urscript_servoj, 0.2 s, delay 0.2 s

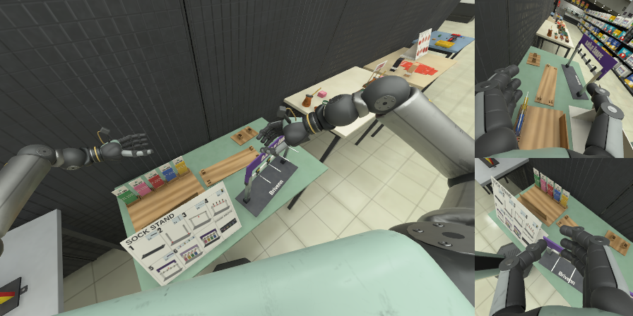R joints 36 70 -20 130 -69 10 160, 471 -187 480, 31 65 -69, 94 -33 11, 21, tips 0 -20 145, 23 18 147, 0 18 146, -23 18 147. L joints 50 49 -45 59 -61 44 129, 666 268 377, 33 -91 -26, -88 -40 27, 110, tips 0 65 145, 23 -63 147, 0 -63 147, -23 -63 147. Torso joints 905. Base. Head -12 51. Camera 128 -15 875, 61 -14 -78, -22 -98 0
servoj([0.6354, 1.2238, -0.3500, 2.2708, -1.1962, 0.1728, 2.7992]) # right
rq_move(212) # right
set_thumb([0.000, -0.020, 0.145]) # right
set_index([0.023, 0.018, 0.147]) # right
set_middle([0.000, 0.018, 0.146]) # right
set_ring([-0.023, 0.018, 0.147]) # right
servoj([0.8710, 0.8590, -0.7872, 1.0296, -1.0634, 0.7612, 2.2601]) # left
rq_move(32) # left
set_thumb([0.000, 0.065, 0.145]) # left
set_index([0.023, -0.063, 0.147]) # left
set_middle([0.000, -0.063, 0.147]) # left
set_ring([-0.023, -0.063, 0.147]) # left
set_torso([0.905])
set_base([0.000, 0.000, 0.0000])
set_head([-0.2177, 0.8980])

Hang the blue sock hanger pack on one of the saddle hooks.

set_index([0.023, 0.019, 0.147]) # right
set_middle([0.000, 0.019, 0.147]) # right
set_ring([-0.023, 0.019, 0.147]) # right
servoj([0.8729, 0.8792, -0.9102, 0.9693, -0.9918, 0.6076, 2.0925]) # left
rq_move(84) # left
set_thumb([0.000, 0.055, 0.146]) # left
set_index([0.023, -0.045, 0.147]) # left
set_middle([0.000, -0.045, 0.147]) # left
set_ring([-0.023, -0.045, 0.147]) # left
set_base([0.000, 0.000, 0.0002])
